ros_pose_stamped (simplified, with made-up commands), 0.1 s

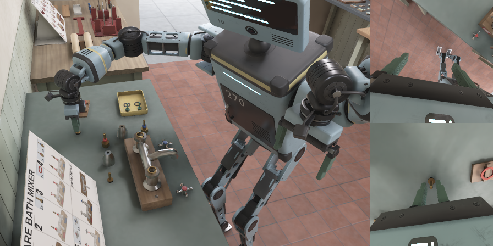R 596 -429 37, 0 1 -100, -48 -88 -1, 24. L 339 352 342, 0 0 -100, 0 -100 0, 110. Base. Camera 900 587 850, -51 -60 -62, -79 62 5
right_pose: {position: {x: 0.5960, y: -0.4291, z: 0.0371}, orientation: {x: -0.969, y: 0.246, z: -0.001, w: 0.004}}
right_gripper: {position: 0.0236}
left_pose: {position: {x: 0.3386, y: 0.3515, z: 0.3422}, orientation: {x: -1.000, y: 0.000, z: 0.000, w: 0.000}}
left_gripper: {position: 0.1100}
base: {forward: 0.0000, left: 0.0000, turn_left: 0.000}

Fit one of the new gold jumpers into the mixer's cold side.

right_gripper: {position: 0.0187}
base: {forward: -0.0001, left: -0.0001, turn_left: 0.000}
